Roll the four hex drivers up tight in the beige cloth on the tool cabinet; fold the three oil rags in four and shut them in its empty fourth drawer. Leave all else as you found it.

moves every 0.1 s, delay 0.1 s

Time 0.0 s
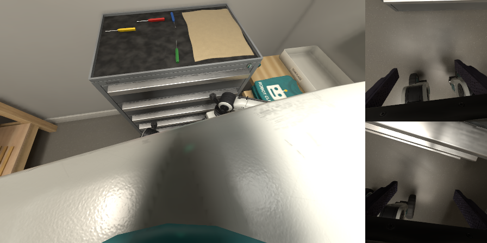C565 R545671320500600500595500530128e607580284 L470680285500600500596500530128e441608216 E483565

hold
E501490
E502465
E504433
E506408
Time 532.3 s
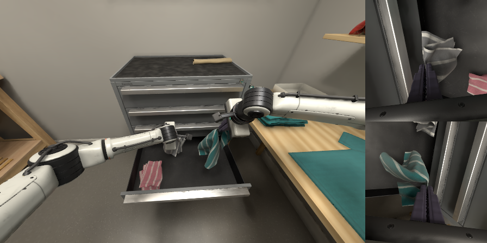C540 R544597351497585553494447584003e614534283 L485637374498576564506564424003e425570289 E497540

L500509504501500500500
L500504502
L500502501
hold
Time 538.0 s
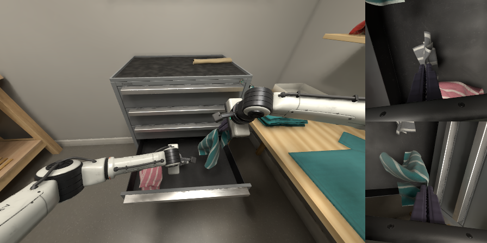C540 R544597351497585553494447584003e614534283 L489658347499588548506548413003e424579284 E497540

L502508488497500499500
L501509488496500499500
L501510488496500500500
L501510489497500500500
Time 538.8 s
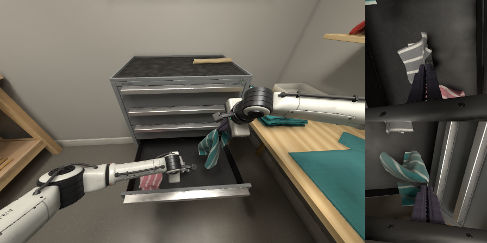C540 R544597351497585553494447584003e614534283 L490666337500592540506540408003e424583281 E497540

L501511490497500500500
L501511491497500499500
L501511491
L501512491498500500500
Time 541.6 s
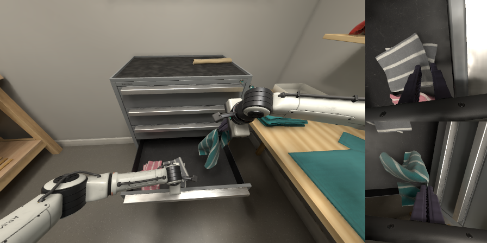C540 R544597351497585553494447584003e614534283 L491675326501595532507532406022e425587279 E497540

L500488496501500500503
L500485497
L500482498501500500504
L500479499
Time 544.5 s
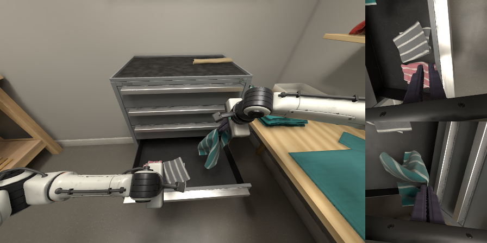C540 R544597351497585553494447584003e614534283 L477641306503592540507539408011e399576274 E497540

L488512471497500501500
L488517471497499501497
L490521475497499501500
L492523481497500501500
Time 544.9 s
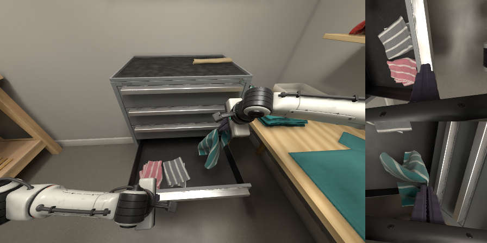C540 R544597351497585553494447584003e614534283 L472647293501593536507536407000e396579268 E497540

L495523490
L497521499
L498518503
L498514504
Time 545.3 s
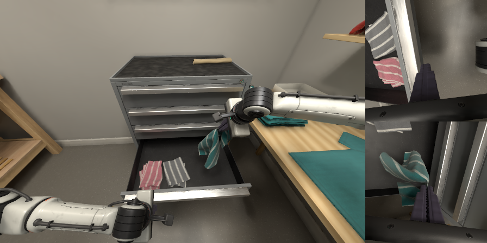C540 R544597351497585553494447584003e614534283 L470657290501594534507534406000e395582265 E497540

L499508505
L500504507
L500501508
L500500509
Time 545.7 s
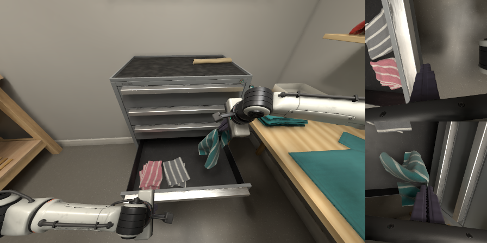C540 R544597351497585553494447584003e614534283 L469660292501594534507534406000e395582265 E497540

L499500511
L499500512
L499500517
L499500519
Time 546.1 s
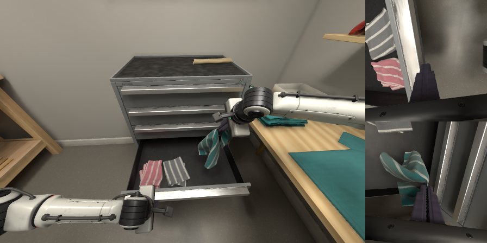C540 R544597351497584553494446584003e614534283 L469660296501594533507533406000e395581267 E497540

L499500520e502494507
L498500521
L498500523
L498500524
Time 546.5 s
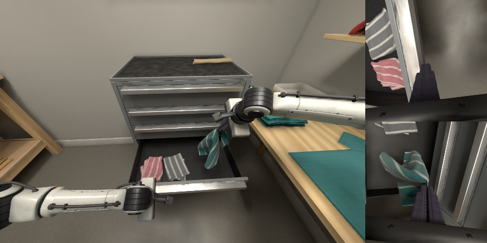C540 R544597351497585553494447584003e614534283 L469660304501594533507533406000e396579269 E497540

L498500526
L498500526
L498500521
L499500514
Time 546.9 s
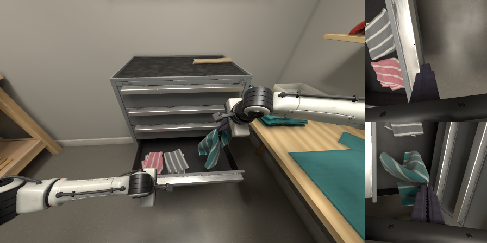C540 R544597351497584553494447584003e614534283 L468660313501594533507533406000e397578271 E497540

L499500507
hold
hold
R499496500 L499497500
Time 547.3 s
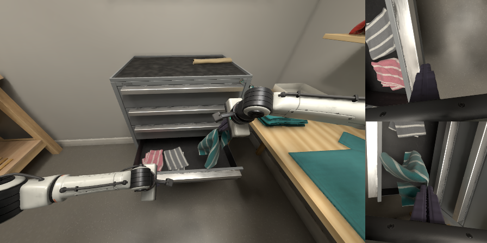C540 R544597351497584553494447584003e614534283 L468660316501594533507533406000e398577272 E497540

R497491499501499501500 L498494498
R493484498501499502500 L496489494
R490478498501499502500e499489500 L494484491
R488475499501498502500e497487501 L493480492
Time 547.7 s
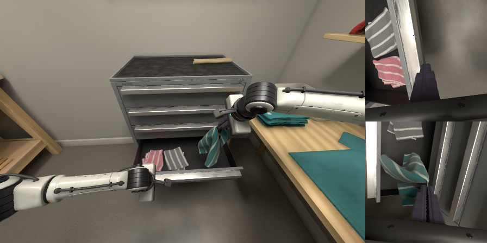C540 R541591351494584555494445583003e614531283 L466656314501594534507534406000e395575271 E497540

R488475499501498502500 L492479494500500500507
R489475499502499502500 L491477496
R488475498502499503500 L488474498501500501509
R487476498502499503500 L487470501
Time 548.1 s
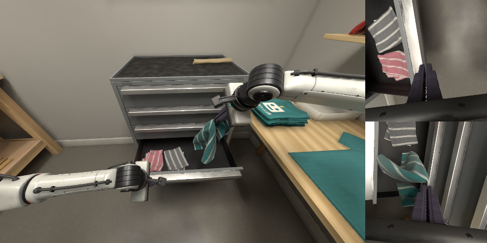C540 R537581350490582556494443582003e613528283 L463647312501594535507534406008e391572270 E497540

R486476499502498502500 L486468502501500500504e487480497
R486476499501498502500 L485467503e486478496
R486477498501499503500 L485466503500499500504
R485478498502499503500 L485465504
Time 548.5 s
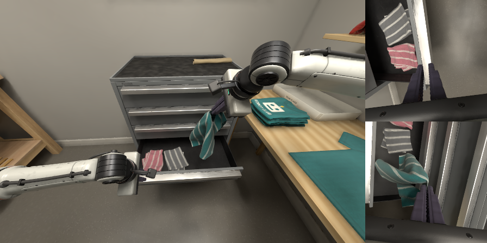C540 R530569349485580558494441580003e610523285 L456630313501593536507536407016e383561267 E497540

R485478499502498502500 L485465505501500500504
R484478499501498502500e492488503 L486466506
R484477499501498502500 L488467507501500501503
R484478499502498502500 L489468507
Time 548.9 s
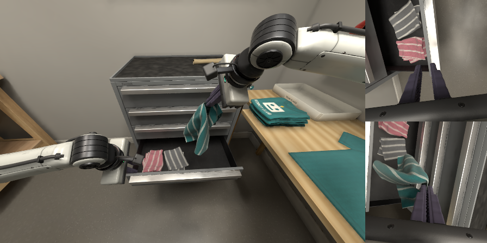C540 R523559349481578559494439579003e606518286 L449615316501593537507537407023e379553264 E497540

R483479499502498502500 L489469509501500500503
R482479500502499503500 L489470511
R482479500502499502500 L490470512501500500504
R482479500502498502500 L490470513
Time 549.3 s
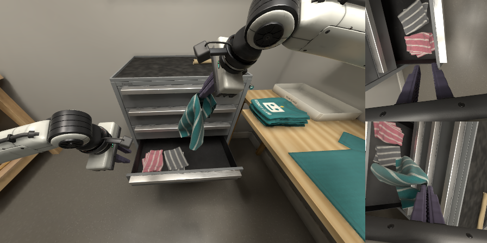C540 R515550348478576561494437577003e601515288 L445601320501592539507538408030e376547262 E497540

R481479500501498502500 L489470515501500500503
R481479501501498503500 L490470516502500500500
R480480500502498503500 L490470517502500501503e500487502
R480480500502498502500e486488502 L490470519e502485504
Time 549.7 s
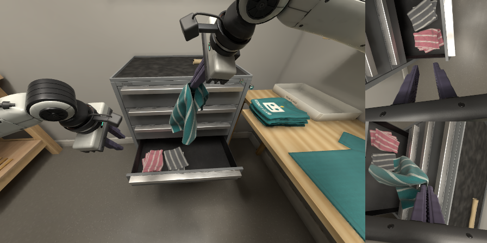C540 R508542349474575561494435576003e597512290 L441590326501592540506540409036e376544262 E497540

R479480501502498502500 L490470521501500500503
R479481501502498502500 L491471521
R480482501502499503500 L492473521501500500500
R485486500501499502500 L494479516
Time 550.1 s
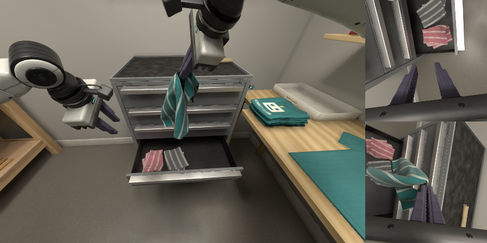C540 R498532349469572563494433574003e589506291 L436575336501591541506541409039e378537266 E497540

R490492500501499501500 L496487510
L498494505501499500500
R499499500
hold
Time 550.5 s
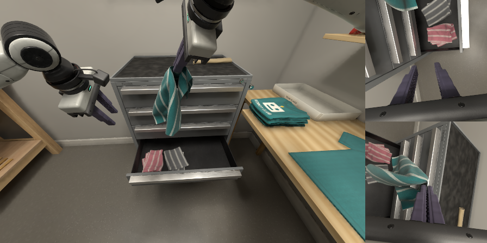C540 R495530349468571563494432573003e587505292 L435571339500591542507542409039e379536267 E497540

hold
hold
hold
R501500501 L500501500
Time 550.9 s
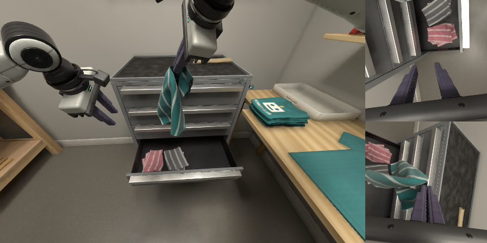C540 R495530349468571563494432573003e587505292 L435572339500591542507542409039e379536267 E497540

hold
hold
hold
R500499500 L500499500
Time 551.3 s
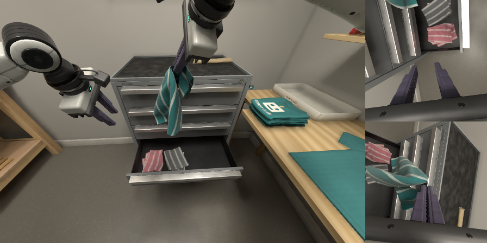C540 R495530349468571563494432574003e587505292 L435572339500591542507542409039e379536267 E497540

R500495500e500493499 L500495500e500494500
R500489500e500487499 L500489500e500488500
R500484500e500483500 L500484500e500484500
R500480500e499480500 L500481500e500481500
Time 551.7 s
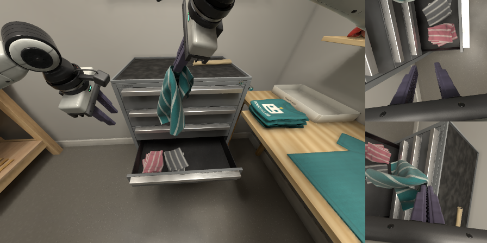C540 R495530349468571563494432574003e587506291 L435572339500591542507542409039e379536267 E497540

R500476500e498478500 L500476500e500478500
R500475500e498478500 L500475500e501478501
R500476500500500500500e499478500 L501476500e501478501
R500478500e500479500 L500479500e500479500
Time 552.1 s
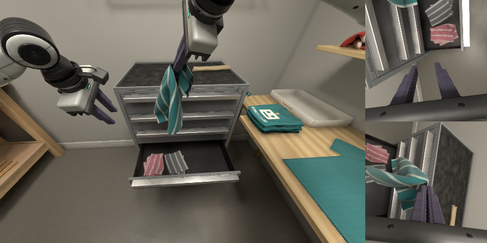C540 R495528349468571563494433574003e586504291 L435570339500591542507542409039e379535267 E497540

R500479500e500479500 L500480500e500479500
R500480500e500479500 L500480500e500479500
R500479500e500479500 L500479500e500479500
R500479500e500479500 L500479500e500479500
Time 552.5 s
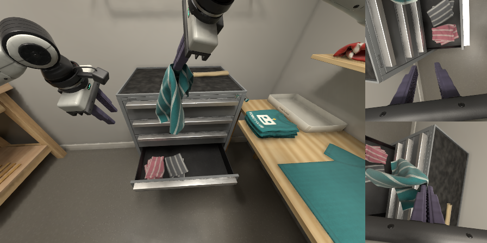C540 R495528349468571563494433574003e586504291 L435570339500591542507542409039e379535267 E497540

R500480500e500480500 L500480500e500480499
R500480500e500480500 L500480500e500480500
R500480500e500480500 L500480500e500480500
R500480500e500480500 L500480500e500480500
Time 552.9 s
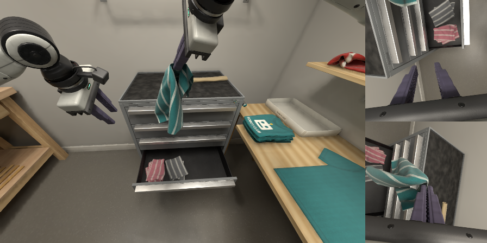C540 R495528349468571563494433574003e586504291 L435570339500591542507542409039e379535267 E497540

R500480500e500480500 L500481500e500480500
R500481500e500480500 L500481500e500480500
R500481500e500480500 L500481500e500481500
R500481500e500480500 L500480500e500481500
